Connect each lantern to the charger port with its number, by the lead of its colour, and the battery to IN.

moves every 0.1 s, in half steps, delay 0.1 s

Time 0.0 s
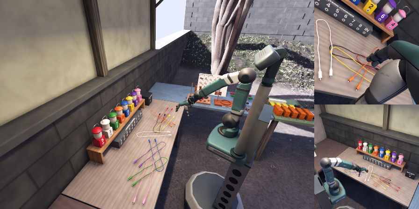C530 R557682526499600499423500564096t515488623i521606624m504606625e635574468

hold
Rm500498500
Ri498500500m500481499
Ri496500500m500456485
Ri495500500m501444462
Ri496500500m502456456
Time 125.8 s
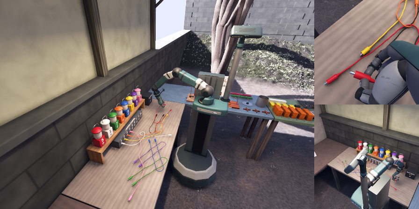C530 R522724632555576534487548413001t518535606i520557607m506544563e549612603

R481470491535566503500
R481470491534568505500t501514492i501487493
R483472490530570507500
R483472490529570508500
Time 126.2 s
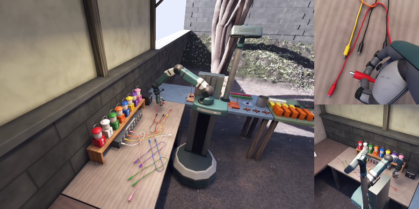C530 R519717629568570522449566445001t518535606i521557608m506545563e552604599

R481472489525570510500
R482470487523572512500
R481470486521572515500
R479468485519572519500
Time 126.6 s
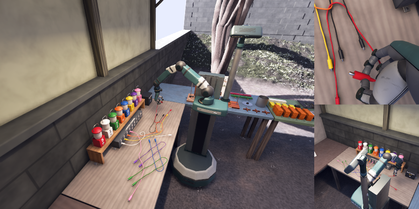C530 R514712626568573499427567491000t517535606i522556607m506545563e557594596

R476466482515570521500t504514492
R474462478512570524500
R472458474510570527500
R468456472508570530500
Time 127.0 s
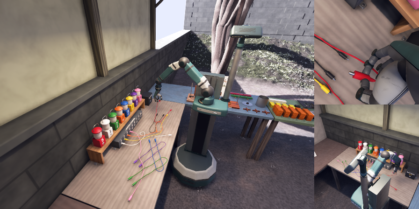C530 R508704621548584476425554538000t518535606i522556607m506545563e563584590

R468454472504568535500
R468454472500566537500
R470452470496564539500t503513493
R468452469492564541500t503509496i498492496m500501499
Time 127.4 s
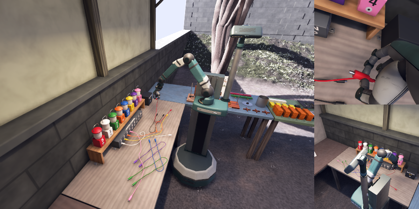C530 R500695614510593464442535574000t518535606i522556608m506545563e572575582

R467448467489560546500t503507497i497494497
R466444465485556548500
R464434461481550553500i499495497
R462426457479544556500
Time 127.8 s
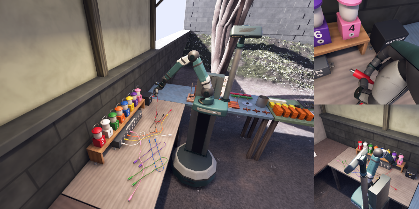C530 R491683607462584461468527591001t520535606i519556608m506546562e580568575

R461416455483530554500
R462408453488516551500
R467404454492508546500
R471400454493504544500t500508496i501493497
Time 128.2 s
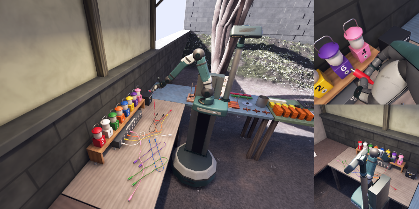C530 R482663598427558464475526593001t520535606i518557608m506546562e588564568

R476398455495500541500t500509495i502492496
R479398458496498539500t500511494i502490495
R484396461496496536500t500512493i502489493
R488394462497496532500t501513492i502487492
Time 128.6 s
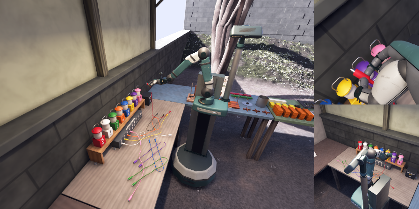C530 R477640590413532463468521592001t520536606i519557608m506546562e597561563

R488392462500494530500t501514492
R491392464502492528500
R493390465504492525500
R495390466505492524500
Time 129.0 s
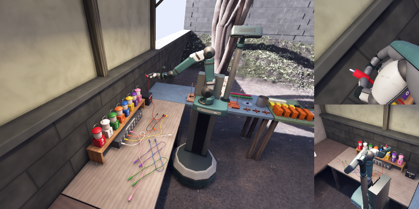C530 R475617582410513459461514591001t520536606i520557608m506546562e606560560

R495390469504494522500
R495390469504494522500
R495388469503494520500
R497388470503494520500
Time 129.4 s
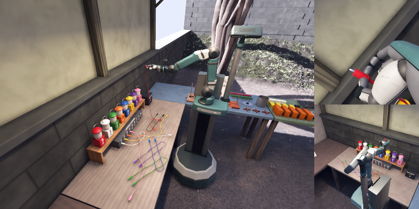C530 R474592575411500455455504589001t520536606i520557608m506546562e614559559

R499396474503494517500
R498410479502496514500
R497434483500496510500
R498460489
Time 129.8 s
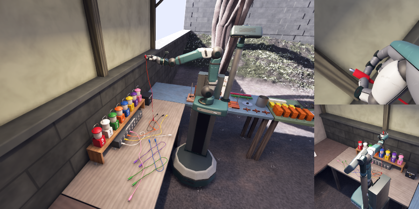C530 R473571570413491452452497588001t520536606i520557608m506546562e617559558

R499482494
R500494500502500501500
hold
R500502500
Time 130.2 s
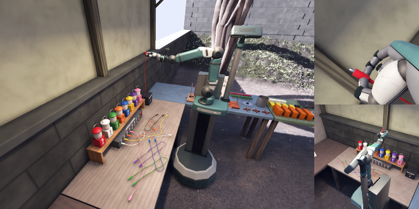C530 R473567569413490451451496587001t520536606i520557608m506546562e618559558

hold
hold
hold
R499502502
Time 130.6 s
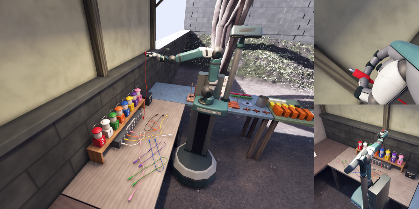C530 R473567569413490451451496587001t520536606i520557608m506546562e618559558

hold
hold
hold
hold
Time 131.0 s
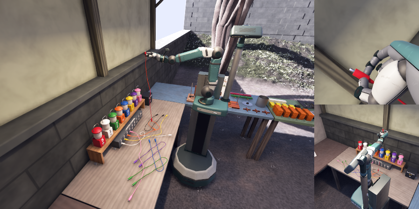C530 R473568569413490451451496587001t520536606i520557608m506546562e618559558

hold
hold
hold
hold
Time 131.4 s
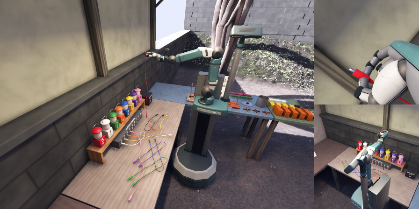C530 R473568569413490451451496587001t520536606i520557608m506546562e618559558

hold
hold
hold
hold
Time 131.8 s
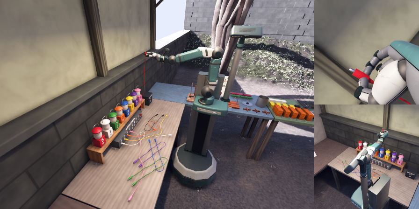C530 R473568569413490451451496587001t520536606i520557608m506546562e618559558

hold
hold
hold
Ri501486491
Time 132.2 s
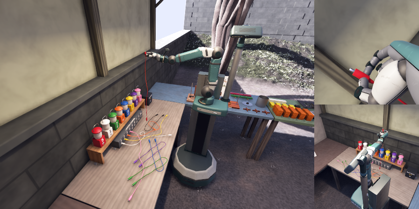C530 R473568569413490451451496587001t520536606i520557608m506546562e618559558

hold
hold
hold
hold
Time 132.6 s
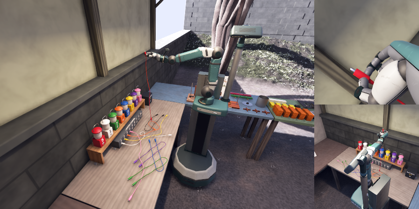C530 R473568569413490451451496587000t520536606i519557608m506546562e618559558

hold
hold
hold
hold
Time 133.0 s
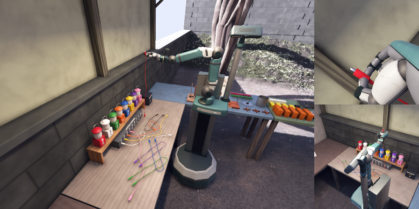C530 R473568569413490451451496587000t520536606i519557608m506546562e618559558

hold
hold
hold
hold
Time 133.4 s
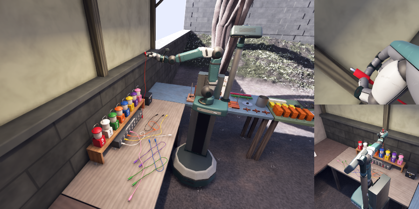C530 R473568569413490451451496587000t520536606i519557608m506546562e618559558

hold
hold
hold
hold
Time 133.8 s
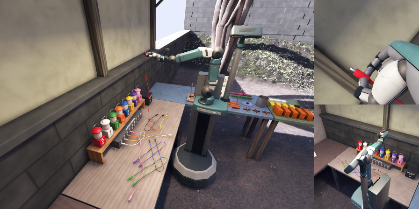C530 R473568569413490451451496587000t520536606i519557608m506546562e618559558

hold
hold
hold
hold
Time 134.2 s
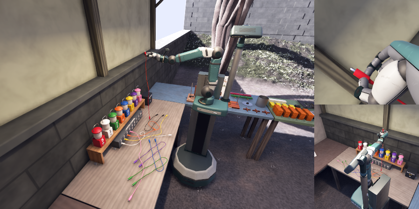C530 R473568569413490451451496587000t520536606i519557608m506546562e618559558

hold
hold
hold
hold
